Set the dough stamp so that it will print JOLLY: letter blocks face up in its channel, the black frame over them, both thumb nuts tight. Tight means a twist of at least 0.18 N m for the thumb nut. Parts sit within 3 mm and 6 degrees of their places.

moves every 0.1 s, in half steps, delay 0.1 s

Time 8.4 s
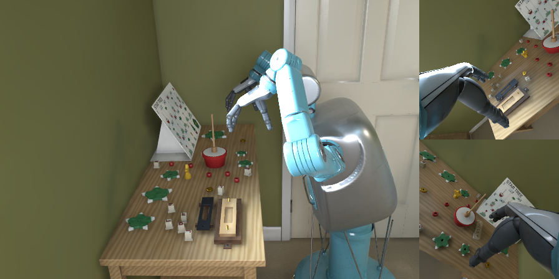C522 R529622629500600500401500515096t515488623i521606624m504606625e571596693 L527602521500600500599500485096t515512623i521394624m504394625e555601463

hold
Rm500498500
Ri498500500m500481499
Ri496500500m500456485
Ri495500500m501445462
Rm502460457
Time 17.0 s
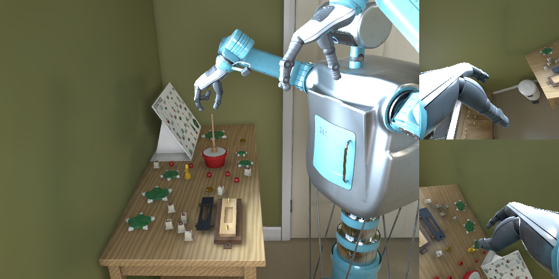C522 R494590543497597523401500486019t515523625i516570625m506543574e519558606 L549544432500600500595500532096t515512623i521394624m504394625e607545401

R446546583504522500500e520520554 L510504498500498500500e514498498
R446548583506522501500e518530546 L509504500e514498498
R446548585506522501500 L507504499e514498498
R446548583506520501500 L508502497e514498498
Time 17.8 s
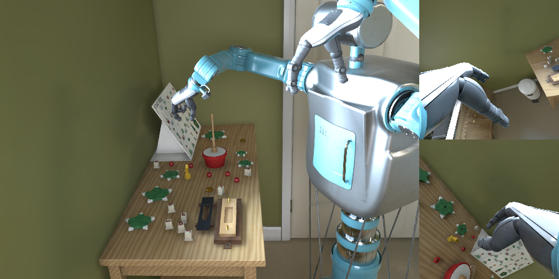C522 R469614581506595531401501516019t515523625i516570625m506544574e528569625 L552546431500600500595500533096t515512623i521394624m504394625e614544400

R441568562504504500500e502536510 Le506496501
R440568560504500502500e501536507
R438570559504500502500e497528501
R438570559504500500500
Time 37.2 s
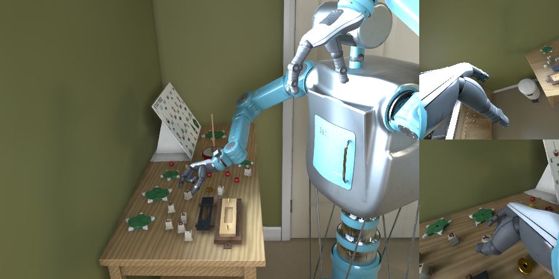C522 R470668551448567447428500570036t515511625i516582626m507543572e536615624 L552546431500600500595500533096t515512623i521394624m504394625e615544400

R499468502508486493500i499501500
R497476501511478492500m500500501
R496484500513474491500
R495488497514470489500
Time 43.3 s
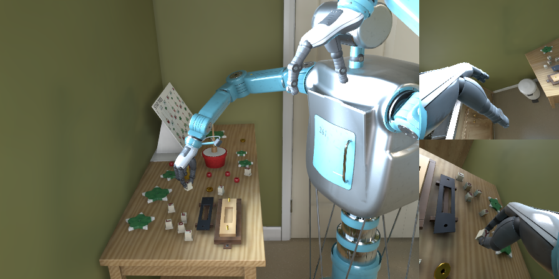C522 R470661549500600500427500432008t515527624i516557626m506544564e527593624 L552546431500600500595500533096t515512623i521394624m504394625e615544399

R524466465501516498500m500501498e488486488 L485526504
R533480450502524501500 L477538502
R543492439500530500500 L474546503
R548498432500534500500 L471552506
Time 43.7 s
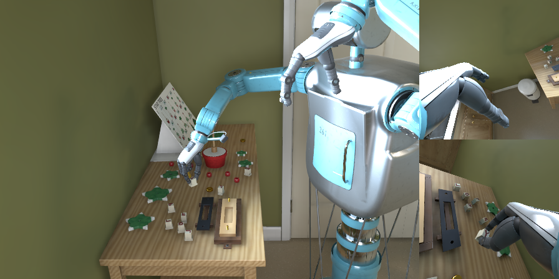C522 R478656539501600500416501445009t515527624i516557626m506545562e523593620 L547554432500600500595500533096t515512623i521394624m504394625e614547398

R547498430500536500500 L471554506
R548500428500536500500 L471554506
R550500429499534502500e470522419 L471554504
R550500433498534504500e475520414 L473554500500498500500
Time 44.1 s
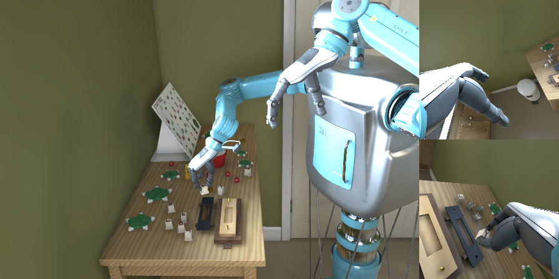C522 R487656525501600500406500466009t515527624i516557626m506545562e519597609 L542564433500600500595500533096t515512623i521394624m504394625e612551397

R548500434499534506500 L473556496
R547502436498532508500 L475558492499496502500
R544502441499532511500 L479558488499494502500
R539506448501528512500 L485554486502492501500e505516494
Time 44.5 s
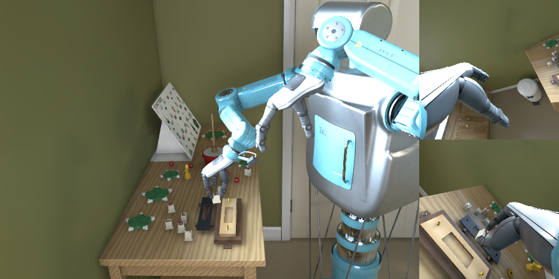C522 R498656510494600499400494494009t515527624i516557626m506545562e514604584 L536578431500600499593500536096t515512623i521394624m504394625e610557395

R533510454501524512500 L486546487502494501500
R526518466500518509500 L489534490500496500500
R517526479499512506500 L492524494500496500500
R509530491e508512479
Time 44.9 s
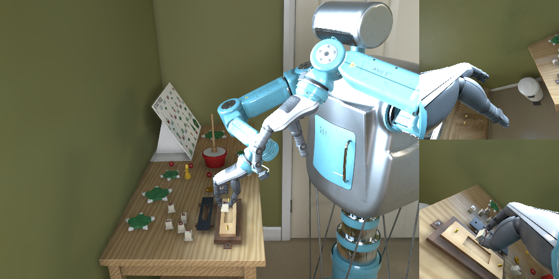C522 R503659502487599500401487508009t515527624i516557626m506545562e517610571 L533586429500600500592500539096t515512623i521394624m504394625e610559394

R504528497 L500504500
R501522498
R500514500
R500506500500500500500
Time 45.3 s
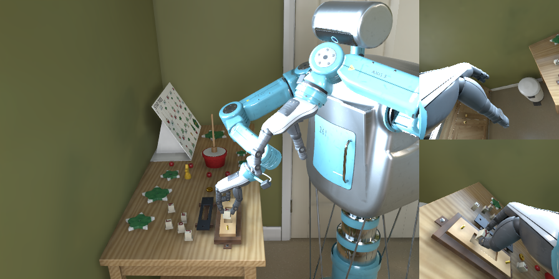C522 R504664502487599500401487508009t515527624i516557626m506545562e518611570 L533587429500600500592500540096t515512623i521394624m504394625e610559394

hold
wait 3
R501502498
R502504496502500501500
R502506496
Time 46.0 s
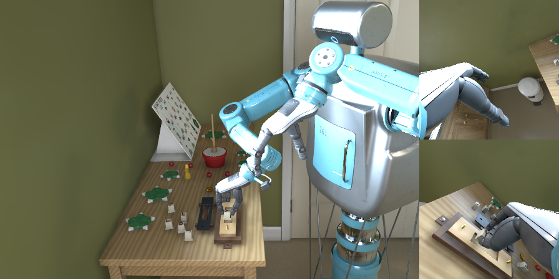C522 R504665501487599501401487509009t515527624i516557626m506545562e518612569 L533587429500600500592500540096t515512623i521394624m504394625e610559394

R502506496
R501506498
R500506500
R501506498
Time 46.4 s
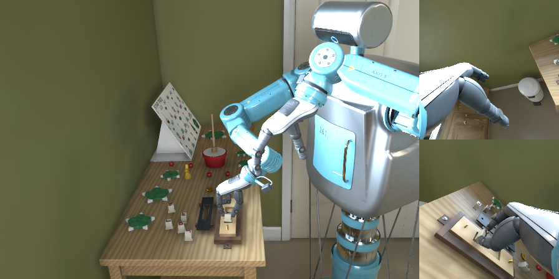C522 R504666501486599501401486509009t515527624i516557626m506545562e518612569 L533587429500600500592500540096t515512623i521394624m504394625e610559394

R504504495
R504500495
hold
R498500499499500497500
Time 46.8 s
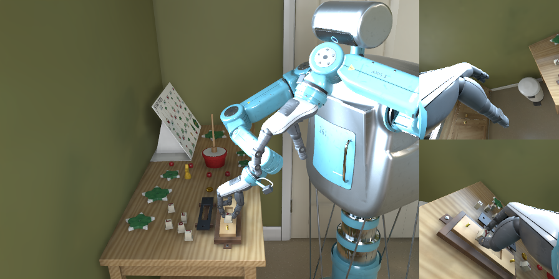C522 R505667500486599501401486508009t515527624i516557626m506545562e519613568 L533587429500600500592500540096t515512623i521394624m504394625e610559394

R496502500498500490500
R495504502499500484500
R495504502499500484500
R496506500499500488500
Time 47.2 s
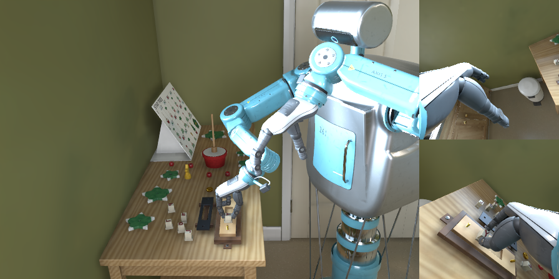C522 R504667500493600501401493509009t515527624i516557626m506545562e518612569 L533587429500600500592500540096t515512623i521394624m504394625e610559394

R496508498
R498508499
hold
hold
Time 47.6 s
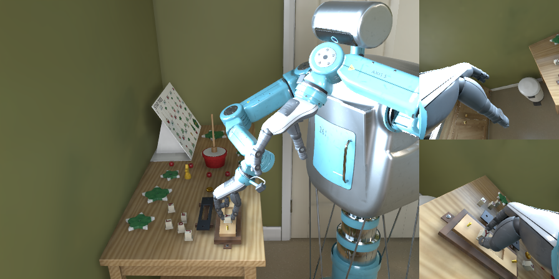C522 R504669500498600500400498509009t515527624i516557626m506545562e518613570 L533587429500600500592500540096t515512623i521394624m504394625e610559394

R500500500t501510498i502490497
R500498500t500503499i500496499
Rt500499500i500501500
Rt500499500
Rt500498500i500502500
Rt500498500i499502500
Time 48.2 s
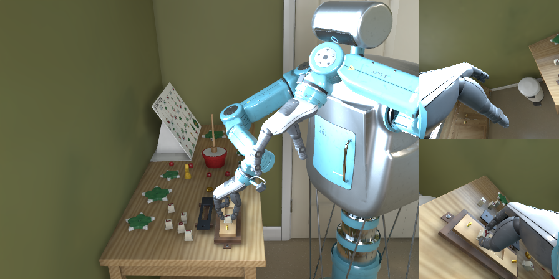C522 R504668500498600500400498509011t515526624i516559626m506545562e518613570 L533587429500600500592500540096t515512623i521394624m504394625e610559394

R500494500501500498500t500495500i499507499m500500502
R500486500t500490500i499514499
R500472500t500486500i500518499m500499507
R496462498499500497500t500486500i500517500m500499504e488478501
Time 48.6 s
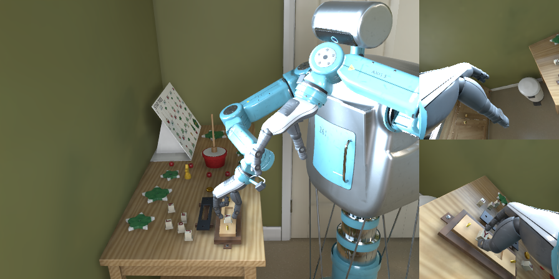C522 R504666500499600501400499509024t515518624i515569625m506545564e518611570 L533587429500600500592500540096t515512623i521394624m504394625e610559394

R487458496t500492500m500499508e487472498
R473460491t500498500
R452472484501498498500t500502500m500500505
R436486476501496498500
